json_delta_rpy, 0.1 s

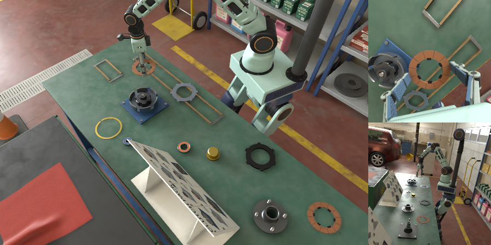R 461 -308 107, -1 0 -100, -28 -96 0, 116. Base. Camera 709 751 1077, -23 -55 -80, -90 43 -3

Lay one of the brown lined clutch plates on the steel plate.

{"arm": {"position": {"x": 9.0, "y": 21.1, "z": 0.2}, "rotation": {"roll": -0.2, "pitch": 0.0, "yaw": 2.6}, "grip": 0.77}}
